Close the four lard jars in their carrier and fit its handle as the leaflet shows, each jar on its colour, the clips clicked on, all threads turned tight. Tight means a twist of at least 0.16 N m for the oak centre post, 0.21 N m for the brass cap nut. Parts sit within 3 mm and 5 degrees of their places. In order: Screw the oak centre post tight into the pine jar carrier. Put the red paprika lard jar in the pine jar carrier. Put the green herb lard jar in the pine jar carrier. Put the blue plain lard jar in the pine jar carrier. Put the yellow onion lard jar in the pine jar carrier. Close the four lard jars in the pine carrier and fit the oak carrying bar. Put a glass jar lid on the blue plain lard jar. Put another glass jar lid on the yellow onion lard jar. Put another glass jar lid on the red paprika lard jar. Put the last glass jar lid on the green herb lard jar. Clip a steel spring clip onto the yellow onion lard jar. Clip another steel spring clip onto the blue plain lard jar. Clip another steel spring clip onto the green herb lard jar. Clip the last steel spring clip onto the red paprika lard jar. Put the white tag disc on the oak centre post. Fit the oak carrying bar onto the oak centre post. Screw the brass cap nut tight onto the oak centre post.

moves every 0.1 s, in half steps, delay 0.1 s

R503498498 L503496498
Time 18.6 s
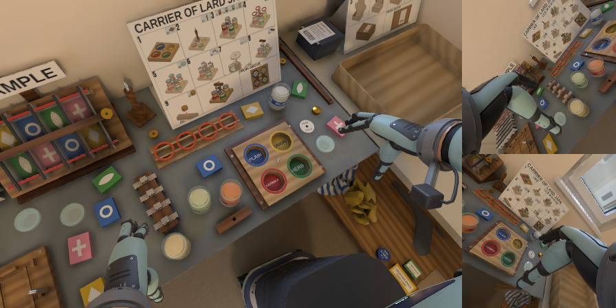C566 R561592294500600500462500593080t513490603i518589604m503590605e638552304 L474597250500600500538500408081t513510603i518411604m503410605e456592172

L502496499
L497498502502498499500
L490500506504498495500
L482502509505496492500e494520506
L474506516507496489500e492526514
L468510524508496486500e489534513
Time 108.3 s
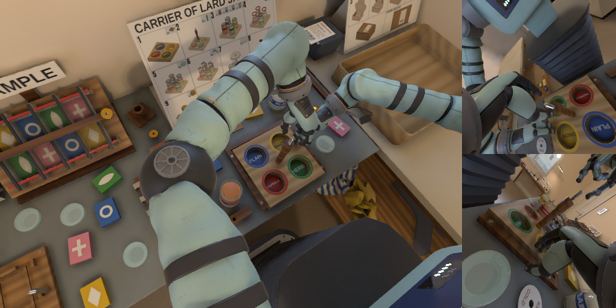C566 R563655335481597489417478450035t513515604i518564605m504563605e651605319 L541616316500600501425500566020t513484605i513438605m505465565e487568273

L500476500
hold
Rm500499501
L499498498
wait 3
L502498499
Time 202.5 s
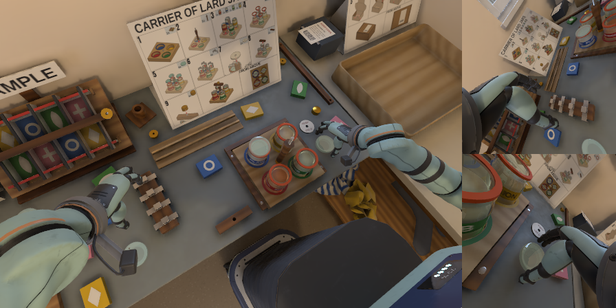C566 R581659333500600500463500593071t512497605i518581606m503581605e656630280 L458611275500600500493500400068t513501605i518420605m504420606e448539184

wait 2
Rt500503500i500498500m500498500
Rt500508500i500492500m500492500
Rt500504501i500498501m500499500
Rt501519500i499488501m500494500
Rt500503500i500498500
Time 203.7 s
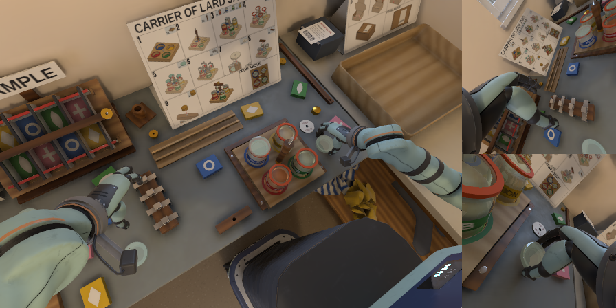C566 R581659333500600500463500593052t513508605i518573606m503573606e656630280 L458611275500600500493500400068t513501605i518420605m504420606e448540184

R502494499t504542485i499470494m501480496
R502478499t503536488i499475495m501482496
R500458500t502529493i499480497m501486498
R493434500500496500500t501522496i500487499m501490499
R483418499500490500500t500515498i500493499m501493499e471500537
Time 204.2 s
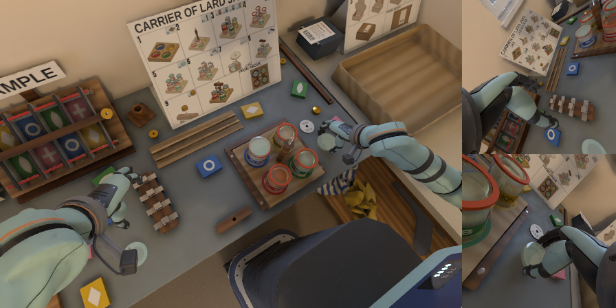C566 R581655333500600500463500593050t513509605i518572606m503572605e655630281 L458611275500600500493500400068t513501605i518420605m504420606e448540184

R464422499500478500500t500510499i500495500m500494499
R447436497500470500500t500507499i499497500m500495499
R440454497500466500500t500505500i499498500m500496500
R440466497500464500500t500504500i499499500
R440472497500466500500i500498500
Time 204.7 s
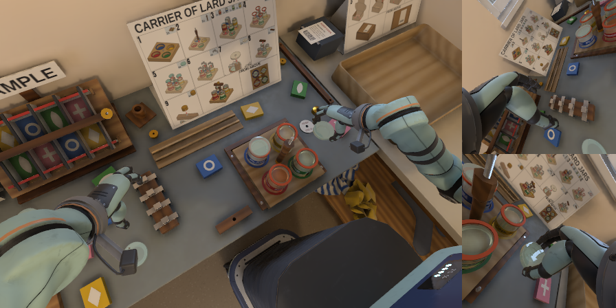C566 R569637333500600500444500583053t513507604i518573606m503573605e644629294 L458611275500600500493500400068t513501605i518420605m504420606e448539185

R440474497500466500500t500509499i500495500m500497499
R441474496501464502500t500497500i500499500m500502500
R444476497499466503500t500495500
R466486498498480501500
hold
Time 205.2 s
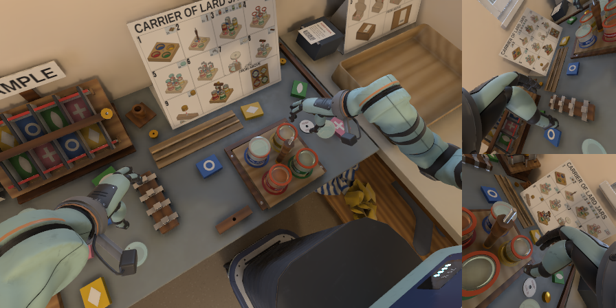C566 R552631333500600500419500559047t513511604i517570606m503571605e633625306 L458611275500600500493500400068t513501605i518420605m504420606e448539184

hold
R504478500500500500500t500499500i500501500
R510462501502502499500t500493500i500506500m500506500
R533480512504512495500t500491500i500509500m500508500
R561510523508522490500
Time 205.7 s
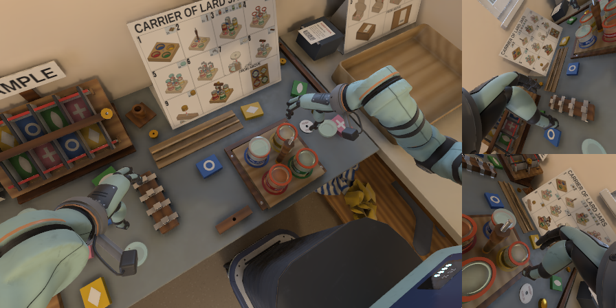C566 R551626333501600500418500558053t513506604i517573606m503573606e631623309 L458611275500600500493500400068t513501605i518420605m504420606e448539184

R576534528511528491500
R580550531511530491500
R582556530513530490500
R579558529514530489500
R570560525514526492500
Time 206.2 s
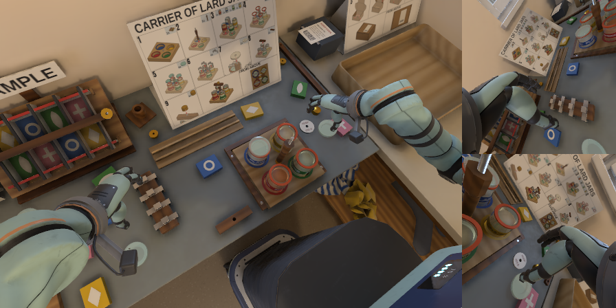C566 R571636341510599508436501577068t513499604i517580606m503579605e646624301 L458611275500600500493500400068t513501605i518420605m504420606e448539184

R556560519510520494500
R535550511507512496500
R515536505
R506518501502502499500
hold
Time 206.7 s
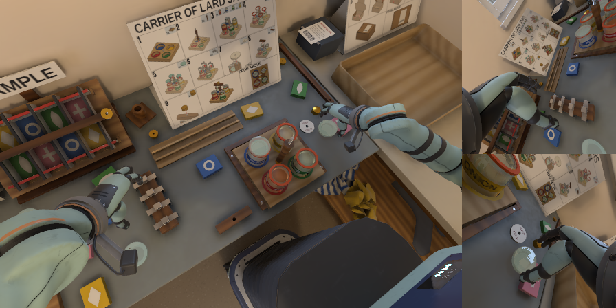C566 R584651346517598514448497586068t513499604i517580606m503579605e656625293 L458611275500600500493500400068t513501605i518420605m504420606e448539184

R501498497
hold
R502500499
R503514501
R504526502
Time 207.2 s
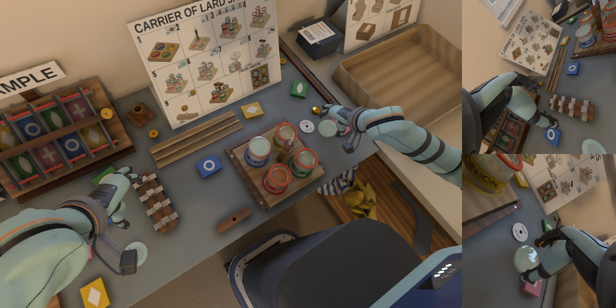C566 R584652346518597514449497586068t513499604i517580606m503579605e656625292 L458611275500600500493500400068t513501605i518420605m504420606e448539184

R505526504
R505520504
R504510500
hold
R502496499
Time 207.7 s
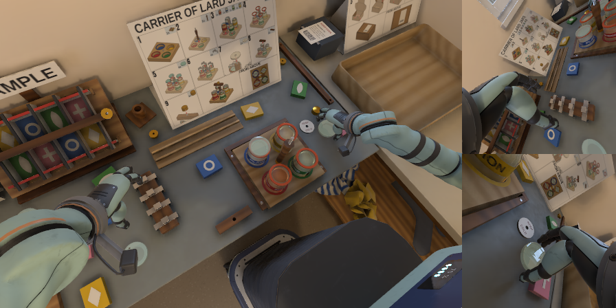C566 R585659347518597514449497586068t513499604i517580606m503579605e657625291 L458611275500600500493500400068t513501605i518420605m504420606e448539184

hold
Rt500504500i500498500m500497500
Rt500506500i500496500m500495500
hold
Rt500506500i500496500m500495500
Rt500504500i500496500m500496500
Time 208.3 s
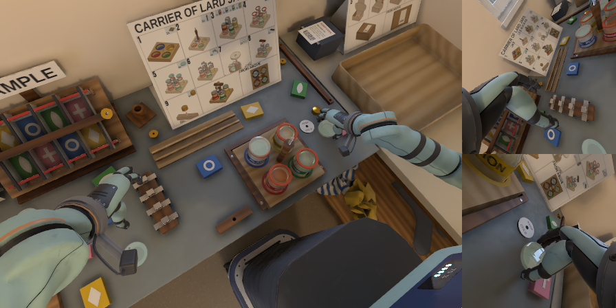C566 R585658347517597514449497586059t513504604i517576606m503575605e657625291 L458611275500600500493500400068t513501605i518420605m504420606e448539184

Ri500496500
Rt500508500i500496500
Rt501525496i500486499m500492498
Rt503539490i500477497m501487497
Rt502533493i500480498
Rt501524496i499485499m501491499
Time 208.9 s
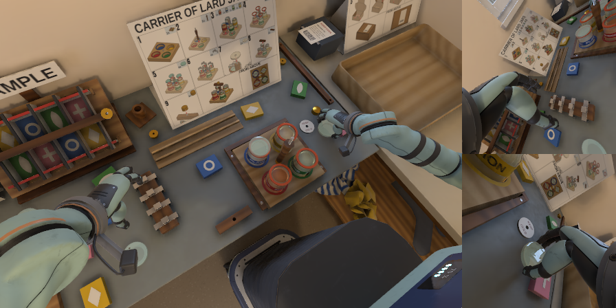C566 R585659347517597514449497586050t513509604i518572605m503573605e657625291 L458611275500600500493500400068t513501605i518420605m504420606e448539184

Rt501516498i499491499m500494499
Rt501511499i499494500m500496500
R502496499t500506500i499497500m500497500
R502488499t500504500i500498500m500498500
R502478499t500503500i500499500
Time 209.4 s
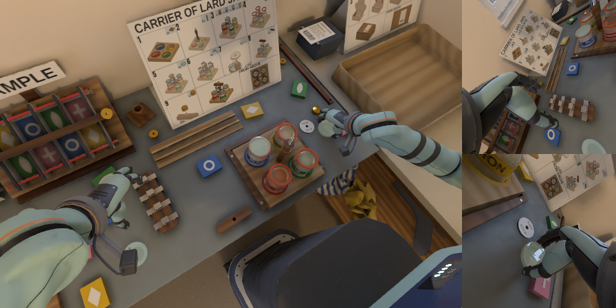C566 R585658347517598514449497586053t513508605i518573605m503574605e657625291 L458611275500600500493500400068t513501605i518420605m504420606e448539184

R502470499t500505500i500498500m500497500
R500464500t501511499i500494500m500495499
R500462500t501518498i499490500m500493499
R501466497t501520498i499488500m500492499
R502480499t501519498m500491499
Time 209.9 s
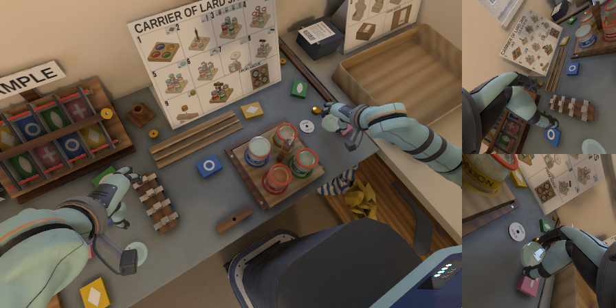C566 R585650347517598514449497586052t513508605i518573605m503573605e656625293 L458611275500600500493500400068t513501605i518420605m504420606e448539184

R502492499t500515498i500490499m501492499
Rt500514498i500491499
Rt500513499i500492500
R501494497t500510499i500495500m500495499
R498480497498498501500t500508500i500497500m500496500
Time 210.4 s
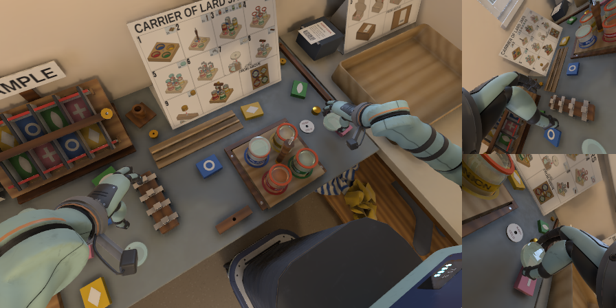C566 R585648347518597514449497586052t513508604i518572605m504572605e656625293 L458611275500600500493500400068t513501605i518420605m504420606e448539184

R491468496498494501500t500507500
R473466491496484500500
R456468482492476502500t500511499i499495500m500495499
R447470479489472505500t500514499i499493500m500494499
R441470477490470506500t500515499
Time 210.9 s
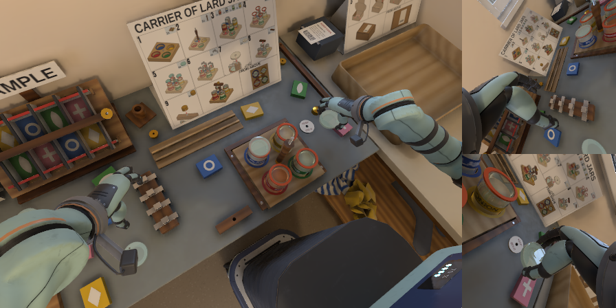C566 R577641344514598511437500578052t513507604i518572605m503573605e652624297 L458611275500600500493500400068t513501605i518420605m504420606e448539184

R441470477490468506500t500513499
R441472477490468506500t500511499i500494500
R441472477493468507500m501495499
R441472477493468507500t500510499i500495500
R443472476491468508500
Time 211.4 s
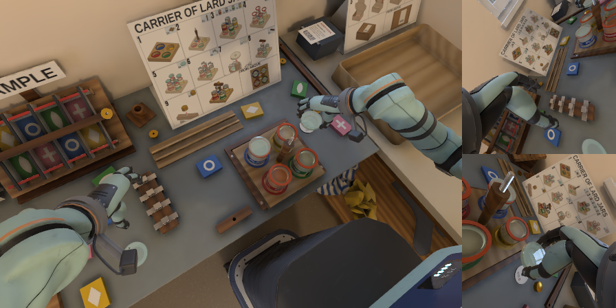C566 R560634338507600506417502555052t513508604i518572605m503573605e642622307 L458611275500600500493500400068t513501605i518420605m504420606e448539184

R444474478493470507500t500509500m500495500
R448488480493472507500i500496500
R456502482494476506500
R477516489496486505500t500511499i500495500
R494522494499494503500t500514499i499493500m500494499
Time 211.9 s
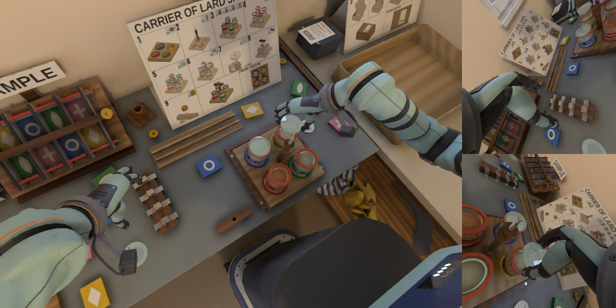C566 R545632332501600500405501532052t513507605i518572605m503573606e632620312 L458611275500600500493500400068t513501605i518420605m504420606e448539184

R501514497t500516498i499491500m500493499
Rt500514499i499492500
Rt500513499i500493500m500494499
Rt500512499i500494500
R503500501t500511499
R506506499501500502500m501495499
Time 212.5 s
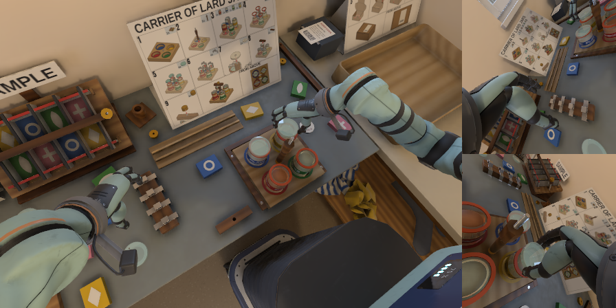C566 R545635332500600500405500531052t513508605i518572606m503573605e632621311 L458611275500600500493500400068t513501605i518420605m504420606e448539184

R510512496i500495500
R508516498503500501500
R503516498i500494500
R502510499
hold
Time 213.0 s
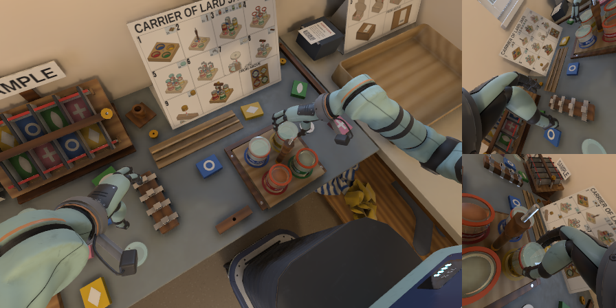C566 R546639332499600501405499531052t513508604i518572606m504573605e634623308 L458611275500600500493500400068t513501605i518420605m504420606e448539184

hold
R502498499
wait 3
Rt501509500i499495500
Rt500504500i500498500m500498500
Rt500499500i500501500m500501500
Rt500499500
Rt500499500i500502500m500502500
Rt500498500i500502500m500502500
Rt500495500i500505500m500505500
Rt500493500i500505500m500505500
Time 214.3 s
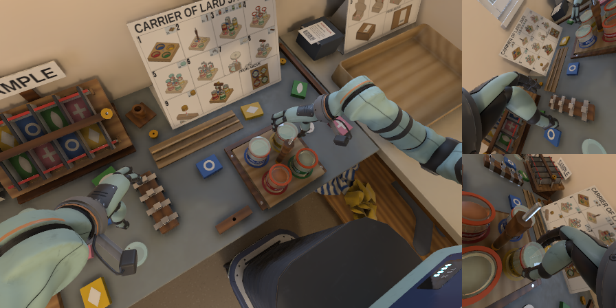C566 R546639332500600502405499531057t513505604i518575606m504575605e634623308 L458611275500600500493500400068t513501605i518420605m504420606e448539184

Rt500495500
hold
hold
hold
R504478500 L483506499500496500500t500502500i500498500m500498500
R508458502 L461516498500490500500
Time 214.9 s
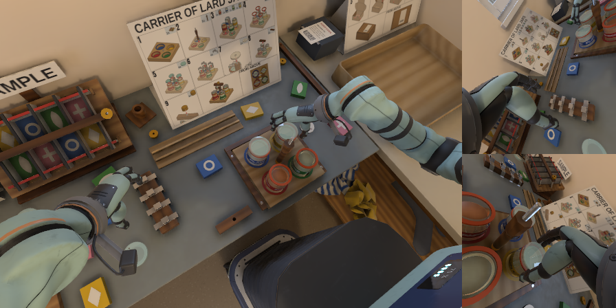C566 R546639332499600501405499531068t513499604i518579606m503580605e634623308 L457611275500600500493500400068t513501605i518420605m504420606e448539184

R522442510500502500500 L438526498500484500500
R545434519498504501500 L419534498501480502500
R564436529498504501500 L409538497501478502500
R578444535499506498500e557462517 L406538499501476502500
R584448538499506498500e560462510 L405540497501474502500
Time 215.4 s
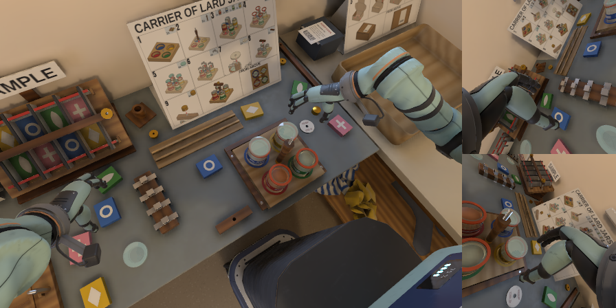C566 R557623337499600501406499534068t513499604i518579606m503580605e641615315 L436621274500600500510500401072t513503605i518418605m504418606e447542187

R584448538497506499500e562458506 L404542496501476502500
R584450538499506498500e562456502 L402542497501476502500
R582450539499506498500e560456498 L400540498499476503500
R579458536499506498500e554464493 L400540498499476503500
R572472533500506500500e543476486 L402542497501474502500
